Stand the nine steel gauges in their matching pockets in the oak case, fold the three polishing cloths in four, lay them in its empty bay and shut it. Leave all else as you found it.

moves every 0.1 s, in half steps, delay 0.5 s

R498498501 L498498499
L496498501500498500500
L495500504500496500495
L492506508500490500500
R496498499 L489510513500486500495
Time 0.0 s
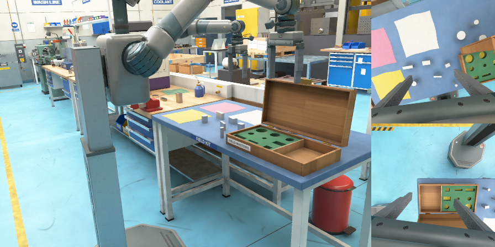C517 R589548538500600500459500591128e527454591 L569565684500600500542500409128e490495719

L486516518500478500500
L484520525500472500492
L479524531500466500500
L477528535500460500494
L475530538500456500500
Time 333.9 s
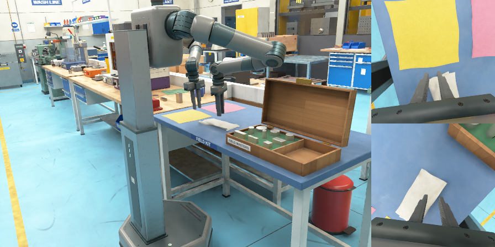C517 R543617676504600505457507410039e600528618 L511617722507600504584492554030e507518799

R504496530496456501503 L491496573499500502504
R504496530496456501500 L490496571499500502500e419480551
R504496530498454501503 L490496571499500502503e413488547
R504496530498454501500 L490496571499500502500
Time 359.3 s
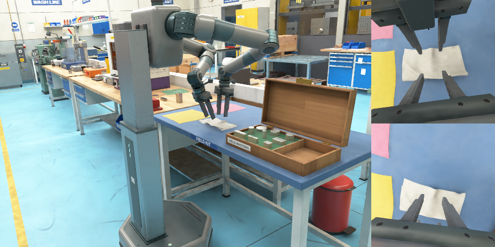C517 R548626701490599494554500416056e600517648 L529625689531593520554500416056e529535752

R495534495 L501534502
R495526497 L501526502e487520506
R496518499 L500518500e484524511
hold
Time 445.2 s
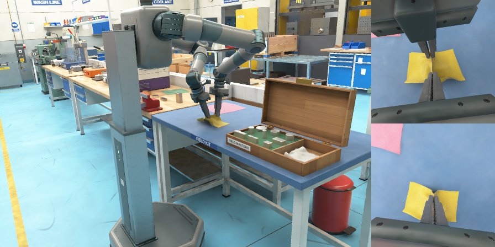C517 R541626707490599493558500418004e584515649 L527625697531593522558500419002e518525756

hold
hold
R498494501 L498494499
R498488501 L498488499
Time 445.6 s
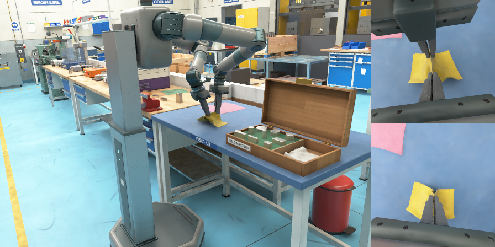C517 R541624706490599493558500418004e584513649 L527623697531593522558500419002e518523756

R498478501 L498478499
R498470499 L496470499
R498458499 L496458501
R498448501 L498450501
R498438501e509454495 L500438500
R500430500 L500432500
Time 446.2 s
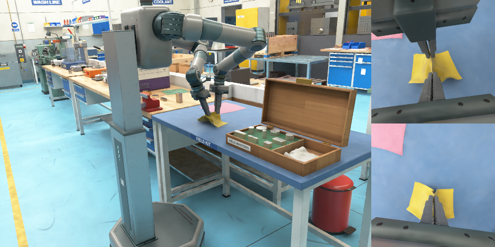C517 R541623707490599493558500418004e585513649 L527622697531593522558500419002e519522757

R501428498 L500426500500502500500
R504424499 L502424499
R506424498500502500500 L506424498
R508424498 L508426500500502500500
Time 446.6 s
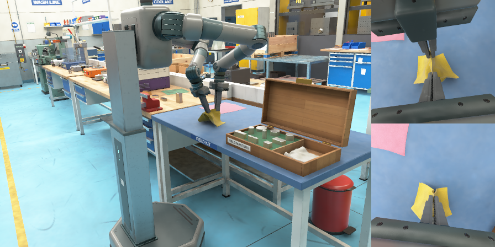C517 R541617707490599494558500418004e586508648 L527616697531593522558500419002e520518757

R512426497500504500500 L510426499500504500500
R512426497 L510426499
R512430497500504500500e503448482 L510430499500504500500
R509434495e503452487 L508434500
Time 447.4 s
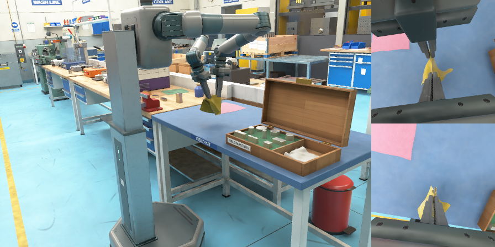C517 R544595706490599494556501417004e589492643 L529594697531593521556499417002e521500760

hold
hold
L498496499
hold
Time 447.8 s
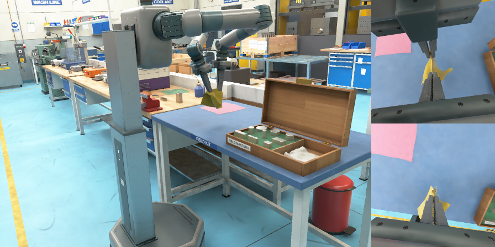C517 R545586706490599494555501416004e589486641 L531585696531593520555500417002e521494761

hold
hold
hold
R496498501
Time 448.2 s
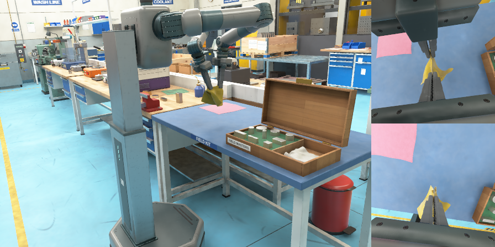C517 R546584705490599494555501416004e589485640 L531583696531593520555500416002e521492761

hold
hold
hold
hold
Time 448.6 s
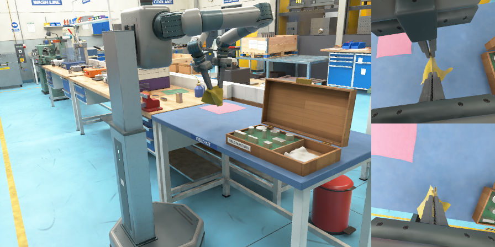C517 R546584706490599494555501416004e589485640 L531583696531593520555500416002e521492761

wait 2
R499502502 L499502502502500499500
R501506502501502498500 L501506504501500498500
R504512505501502496500 L504514505503500497500
R506518507502500493500 L506522507505500495500
R511526509504500491500 L510532508506500492500
R513534511508500490500 L513542511506500490500
R518542514509500487500 L518550514507500488500
R521546515511500487500 L521556517508500485500
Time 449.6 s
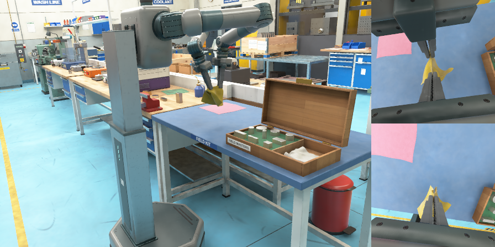C517 R546585706490599494555501416004e589485640 L531584697532593521555500416002e522493761

R521550517510500485500 L523560516510500485500
R523552516510500485500 L523562516510502485500
R523552516510500485500 L523562516510502485500
R523552516510500485500 L521562517508500485500
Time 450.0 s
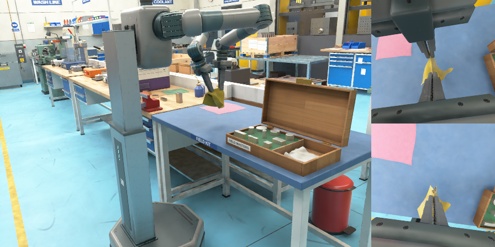C517 R548589707495600496555500416004e589488642 L533589698535591523555500416002e522497759

R519554516508500485500e495534514 L521562515508500485500
R516556514509500487500e494538514 L518562514507500488500
R511554509 L511560509
R505552505 L506554507503500495500
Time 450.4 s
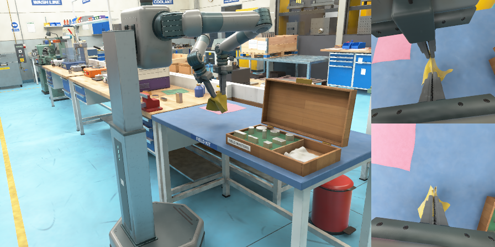C517 R552598710503600502555500416004e589493643 L538600701543586528555500416002e523505756

R501544502 L501546504
R498538501501500498500 L498538501
R498528501 L498528501
R498520501 L496520499
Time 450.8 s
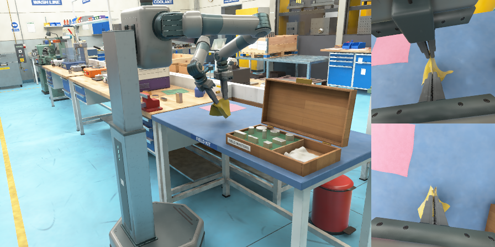C517 R555607712510599507555500416004e588499645 L541610703548581532555500416002e523512753

hold
L498504501
hold
hold
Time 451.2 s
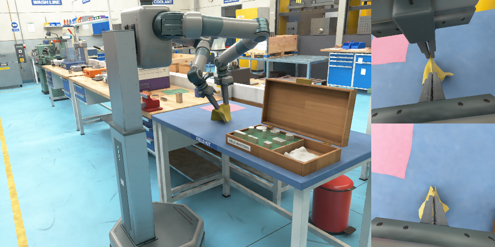C517 R556613712511599508555501416004e587504645 L542616703549581532555500416002e522517752

hold
hold
hold
L496496499499500498528
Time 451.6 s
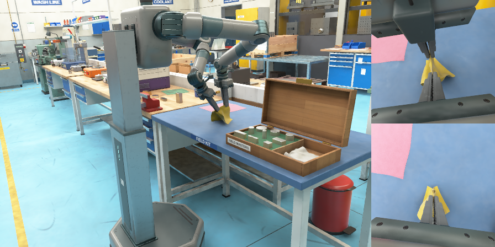C517 R556615713511599508555500416004e587505646 L542618703549581532555500416002e521518752

L493494498499500498540
L491490496500500500540
L491488496500500500540
L493488496500500500540
L493490496500500500512
hold
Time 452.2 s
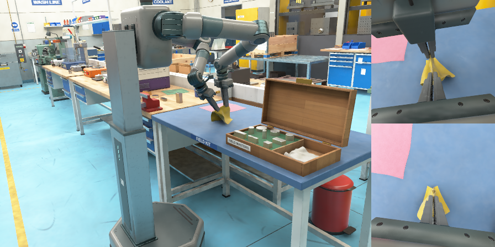C517 R556615713511599508555500416004e587505646 L542618703549581532555500416034e521518752

hold
hold
hold
R498500499498500501500
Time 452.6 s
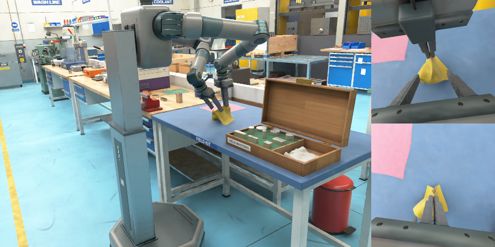C517 R556615713511599508555500416004e587505646 L541616703549581532555500416085e522518751

R498500499499500502500 L498498499500500500497
R499502496497500505500 L497498497499500502500
R501504496497500505500 L496498495
R502506493496500507500 L494500493497500505500
R502508493494500508500 L494500493495500505495
R504508491492500510500 L493500491495500505500
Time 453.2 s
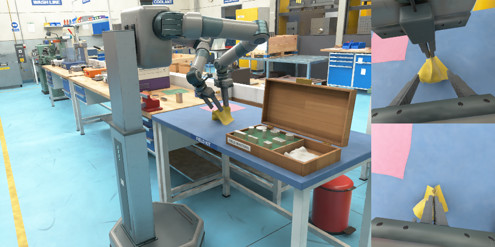C517 R556615712511599507555500416004e587505646 L540616702549581532555500416085e522518751

R502510491492500510500 L493498491495500505500
R504510491492500510500 L493498491496500507500
R504510491494500510500 L493498491496500507495
R504508491494500510500 L493498491496500507500
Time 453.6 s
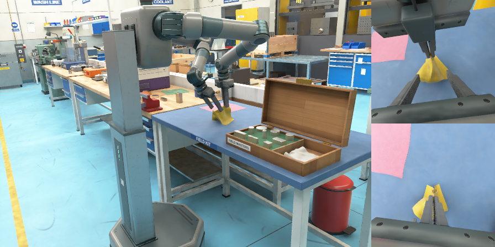C517 R556616712508600506555500416004e587505645 L540616702548582532555500416077e522517751

R504508491494500510500 L493498491496500507500
R504510491492500510500 L493498491495500505500
R504512491492500510500 L493498491495500505496
R504516491492500510500 L493498489495500505500
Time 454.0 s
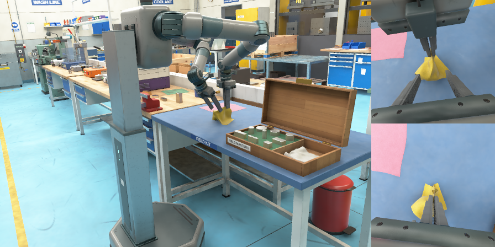C517 R557618710502600502555500416004e587506644 L540616700545584529555500416072e522517752

R505522488494500510500 L493498489496500507497
R506526486494500508500 L493498491496500507500
R506528486 L493500491496500507500
R507530488497500503500 L493500491495500505500
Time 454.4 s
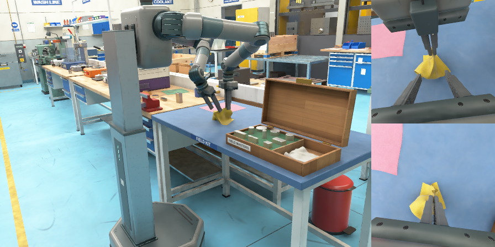C517 R558619709497600498555500416004e587507643 L539616699542587528555500416068e522516753

R503530489499500502500e496522501 L492500492495500505495
R503532489e496520501 L492498492495500505500
R503532489 L493498491496500507500
R504532491 L493498489496500507500
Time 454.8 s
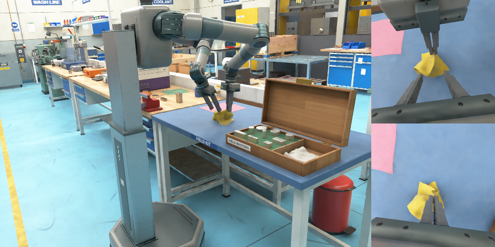C517 R559623707491599495555500416004e587510643 L538616697539589526555500416065e522515754

R506530490 L493498489496500507496
R504528493 L493498491495500505500
R502524491 L494498493497500505500
R500520494 L495498495497500505500
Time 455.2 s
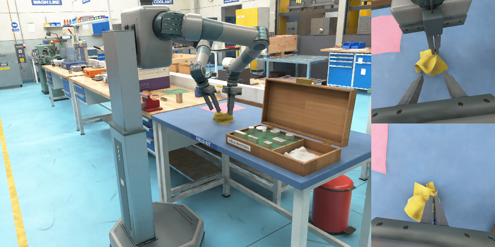C517 R560628705490599494555500416004e587513642 L538616696536590523555500416060e521515754

R501514496
hold
R499504498
hold
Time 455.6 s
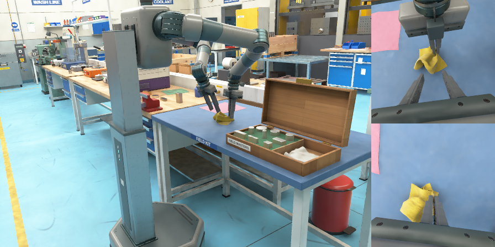C517 R562633704490599494555500416004e586516642 L537616695532592521555500416056e521515755

hold
hold
L496498501500502500500
L497498503500504500500
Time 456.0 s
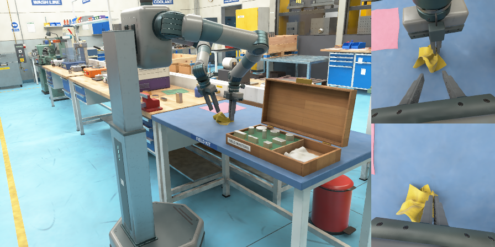C517 R562635703490599494555500416004e586517641 L537616694530593521555501416056e521515755

L496500507500508500500
L497500511500512500500
L496500516500518500500
L495498518498522501497
L491500521499526502500
L492500525499528502500
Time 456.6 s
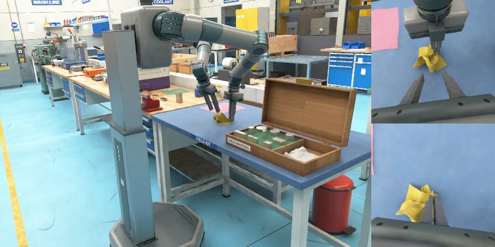C517 R562635703490599494555500416004e586517641 L537616694531593520554501416056e521514755

L493500527499530502500e489470536
L493500527501532502500
L491500527501532502500
L491500527501532502500e478486548
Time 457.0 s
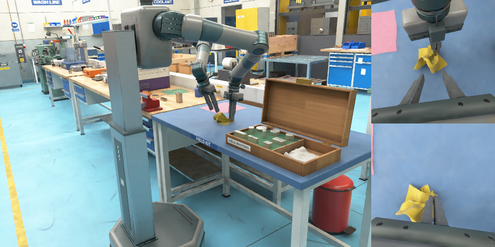C517 R562635703490599494555500416004e586517641 L536616696532593517546501411053e520512759

L491500527499532502500e468502557
L491500527499532502500e458514567
L491500527499532502500e453520571
L493500527499532502497e451520570
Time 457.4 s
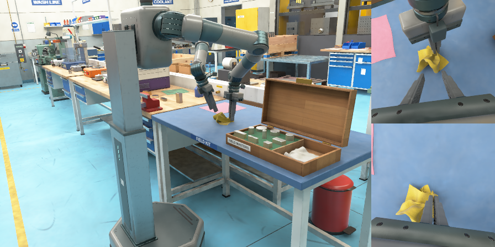C517 R562635703490599494555500416004e586517641 L535617701533594511529501404053e519508764

L491502527499530502500e450522566
L492502525499532502500e450518561
L492504525501532502500e457508555
L493504527501532502500e457508549
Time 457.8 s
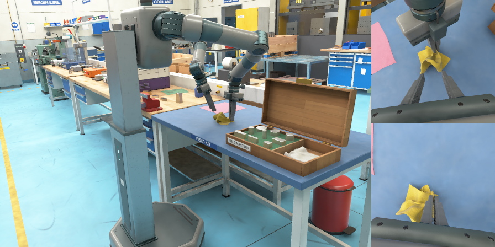C517 R562635703490599494555500416004e586517641 L534617705533594505514501401053e513508774

L495510526501530502500e457512547
L497514526501530502500e454518546
L497518526501530502500e454522544
L497520526501532502500e455522539
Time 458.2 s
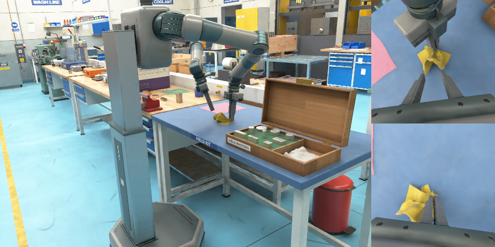C517 R562635703490599494555500416004e586517641 L534617709532595499497500400050e506511783

L499526527501532502500e458522534
L502530524501530502500e470514525
L508542514501524502500e486518508
L516552506501518502500
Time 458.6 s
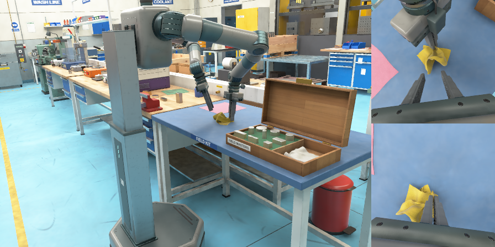C517 R562635703490599494555500416004e586517641 L533619713530595494480500402050e500514790

L518554499
L517548495
L513536494
L509524493
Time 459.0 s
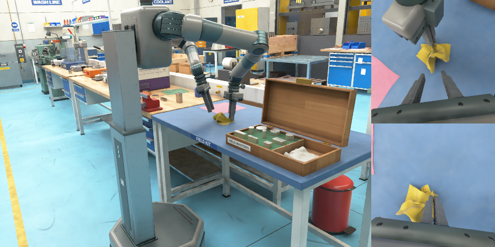C517 R562635703490599494555500416004e586517641 L533624717528596489463500407050e494517794

hold
L501506498
hold
hold
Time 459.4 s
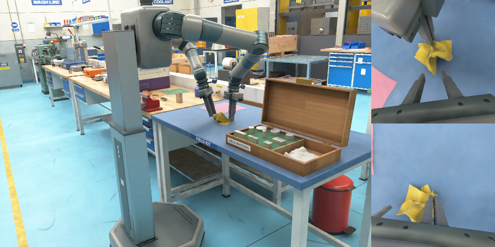C517 R562635703490599494555500416004e586517641 L536632717526596488459500409050e495521792

hold
L498498499500500500475
hold
hold
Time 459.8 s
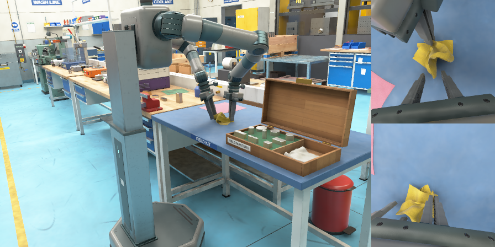C517 R562635703490599494555500416004e586517641 L537634717526596488459500409050e496522791

hold
L498498501500500500475
hold
hold
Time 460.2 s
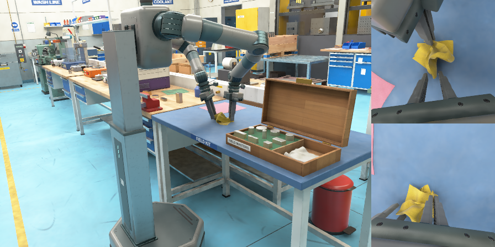C517 R562635703490599494555500416004e586517641 L537634716526596488459500409025e496522791

hold
hold
hold
R496498501 L498498499
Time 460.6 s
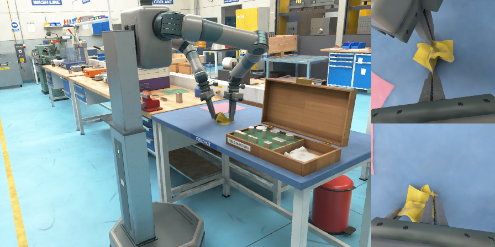C517 R562635703490599494555500416004e586517641 L537634717526596488459500409002e496522791

R496494501 L496496499501502498500e491510505
R493488504 L491492498503504497500e486516508
R491484507 L487488499505506496500e482516511
R490476509 L485482498505508496500e488508508
R489472511 L483478498507508496500
R485468514 L479476500507510496500
R481468515 L477476500509512495500
R476472519 L476478502509514495500
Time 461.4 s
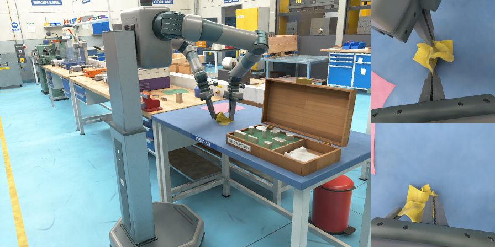C517 R561634704490599494555500416004e586517641 L536633717527596489457501410002e494524792

R473476522 L474480503511514495500
R471486524 L472484505511514495500
R470492525 L469488508512512497500e490504509
R468498525 L468492511512512497500e480516512
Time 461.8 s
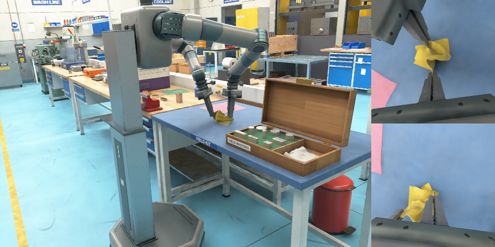C517 R559629706490599494555500416004e586514643 L533629717529595491452506412002e493523793

R466502526 L466496513510512497500e473520516
R466504526 L464500514512512497500
R466504526e485506537 L463502516512512497500
R465506524 L461506517512512497500e475520513
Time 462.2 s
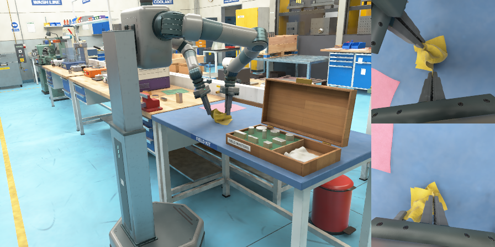C517 R555627710490599494555500416004e585513646 L529627718531595494446512417002e493522794

R467506524 L462506519512512497500e463530516
R467508524 L460508519512512497500e460530519
R467508524 L458508522510510497500e464522518
R465508524 L459508524510508497500e456524522
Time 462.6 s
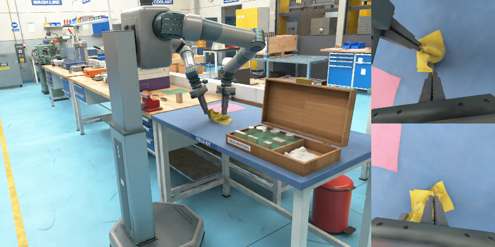C517 R550628714490599494555500416004e583515651 L524627720532595498441518421002e490525795

R467510524 L458510522508508498500e447530525
R467510524 L459510524e444528524
R467510524500500500500 L461512523504504499500
R467510524 L461512525
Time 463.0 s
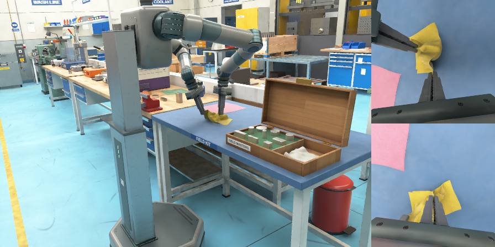C517 R546629718490599494555500416004e581516656 L519628723533594501437523425002e484529798

R467512524 L461512525e446516523
R468512521 L463514523e436524524
R470510521 L465512522e436520524
R474508518 L468510519e450512520
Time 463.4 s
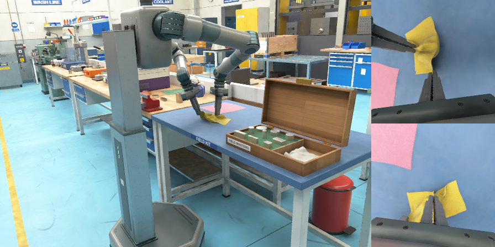C517 R540631722490599493555500416004e578518661 L512630727534594503435526428002e476533801

R479506514 L473508516
R484506511 L480506512
R489504507 L487504506
L492502502
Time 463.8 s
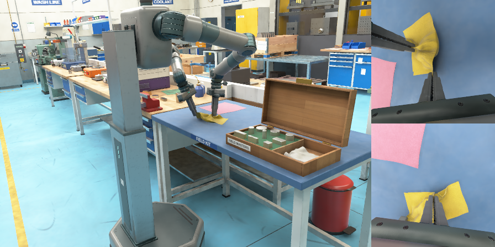C517 R536633725490599493555500416004e575520665 L507632731534594503435526429002e467537805

hold
hold
hold
hold
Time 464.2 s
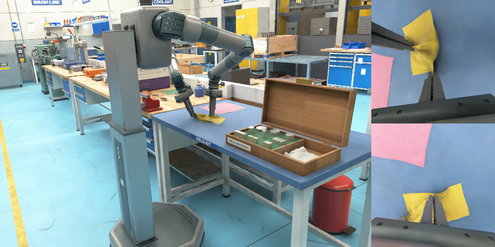C517 R533634728490599493555500416004e573522668 L504633733534594503435526429002e463537807

hold
R499498496
R500498494 L501498498
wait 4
L499496496500500500518
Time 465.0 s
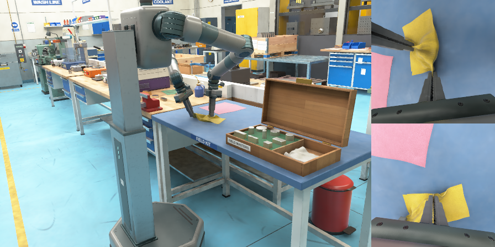C517 R533634728490599493555500416004e573522668 L503634734534594503435526429002e462537807

hold
hold
L499496498
hold
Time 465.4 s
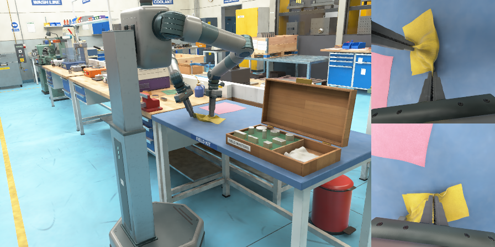C517 R533634727490599493555500416004e573522668 L503634734534594503435526429002e462537807

hold
hold
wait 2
L495496497
L493494496499498502500
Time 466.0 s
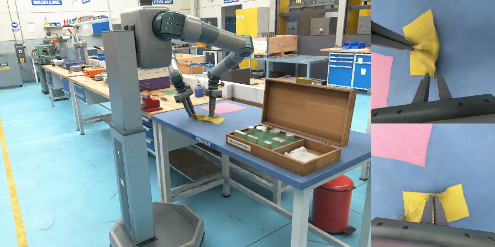C517 R533634727490599493555500416004e573522668 L503633734534594503435526429020e462537807

L486488494498494507500
L479484491497490511500
L474478488495484514500
L473476485495478514500
L481474482494472510500
